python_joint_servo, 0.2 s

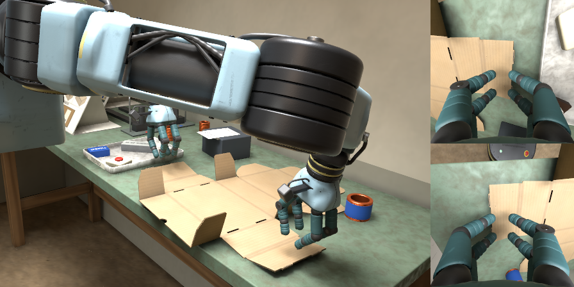R joints 82 63 -101 96 97 -64 -60, 472 -275 66, 0 24 -97, 0 97 24, 20, tips 19 -18 131, 19 18 131, -19 17 131, -19 -18 131. L joints 63 58 -79 98 -95 72 127, 471 231 62, 0 -23 -97, 0 97 -23, 19, tips 18 18 131, 19 -18 131, -19 -18 131, -19 18 131. Torso joints 758. Base. Camera -54 -715 454, 56 76 -32, 81 -58 4
right.servo_j([1.424, 1.097, -1.768, 1.676, 1.686, -1.124, -1.055])
right.gripper.move(0.020)
right.move_thumb(0.019, -0.018, 0.131)
right.move_index(0.019, 0.018, 0.131)
right.move_middle(-0.019, 0.017, 0.131)
right.move_ring(-0.019, -0.018, 0.131)
left.servo_j([1.099, 1.013, -1.371, 1.714, -1.657, 1.257, 2.220])
left.gripper.move(0.019)
left.move_thumb(0.018, 0.018, 0.131)
left.move_index(0.019, -0.018, 0.131)
left.move_middle(-0.019, -0.018, 0.131)
left.move_ring(-0.019, 0.018, 0.131)
torso.move(0.758)
base.move(0.000, 0.000, 0.000)

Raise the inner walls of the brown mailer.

right.servo_j([1.371, 1.068, -1.813, 1.601, 1.683, -1.038, -1.110])
right.move_thumb(0.019, -0.017, 0.130)
right.move_index(0.019, 0.019, 0.131)
right.move_middle(-0.019, 0.018, 0.131)
right.move_ring(-0.019, -0.017, 0.131)
left.servo_j([1.045, 0.998, -1.394, 1.657, -1.686, 1.186, 2.178])
left.gripper.move(0.020)
left.move_thumb(0.018, 0.017, 0.131)
